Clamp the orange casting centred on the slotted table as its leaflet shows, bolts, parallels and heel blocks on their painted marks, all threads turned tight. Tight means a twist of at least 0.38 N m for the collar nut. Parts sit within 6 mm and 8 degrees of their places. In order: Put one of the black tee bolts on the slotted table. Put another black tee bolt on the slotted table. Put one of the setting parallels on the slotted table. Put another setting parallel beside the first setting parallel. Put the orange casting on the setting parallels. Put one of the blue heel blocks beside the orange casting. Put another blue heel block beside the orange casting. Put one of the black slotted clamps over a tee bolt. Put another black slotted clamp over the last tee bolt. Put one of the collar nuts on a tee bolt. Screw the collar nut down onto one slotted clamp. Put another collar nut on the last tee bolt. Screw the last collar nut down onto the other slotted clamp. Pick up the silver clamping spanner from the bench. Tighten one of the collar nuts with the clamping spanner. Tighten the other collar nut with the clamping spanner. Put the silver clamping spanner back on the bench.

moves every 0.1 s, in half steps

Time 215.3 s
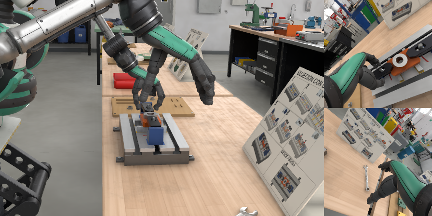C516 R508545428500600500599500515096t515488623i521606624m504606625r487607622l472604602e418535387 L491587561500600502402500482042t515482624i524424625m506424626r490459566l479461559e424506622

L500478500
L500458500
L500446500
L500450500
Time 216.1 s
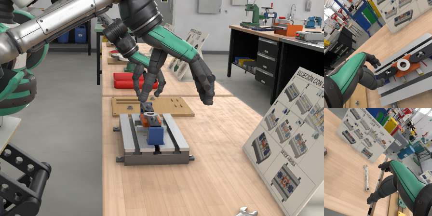C516 R508545428500600500599500515096t515488623i521606624m504606625r487607622l472604602e418535387 L491576561500600502402500482042t515482624i524424625m506424626r490459566l479461559e420503622

hold
Lt500501500i500499500m500501499
Lt500507502i499491502m499510495
Lt499518501i495480501m498523480
Lt500526499i495475499m499529461
Lt500523498i494479497m501521456
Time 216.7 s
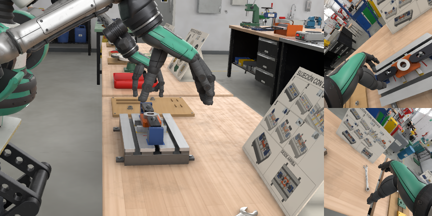C516 R508545428500600500599500515096t515488623i521606624m504606625r487607622l472604602e418535387 L491576561500600502402500482055t515497625i520406627m505447605r490459566l479461559e420503622

Lt500515498i495489497m501510473
hold
Lm500500495
Li500498499
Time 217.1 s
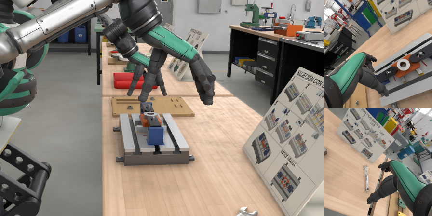C516 R508545428500600500599500515096t515488623i521606624m504606625r487607622l472604602e418535387 L491576561500600502402500482070t515512623i515397625m506457578r490459566l479461559e420503622

L500494500
L500486500
L500472500
L498456500
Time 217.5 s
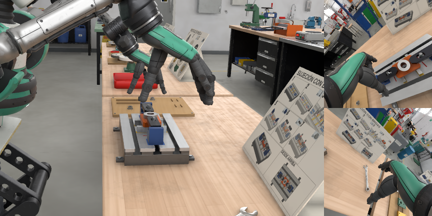C516 R508545428500600500599500515096t515488623i521606624m504606625r487607622l472604602e418535387 L491573561499600501402500482070t515512623i515399625m506456574r490459566l479461559e419502622

L500452500
L500462500
L500478500
hold
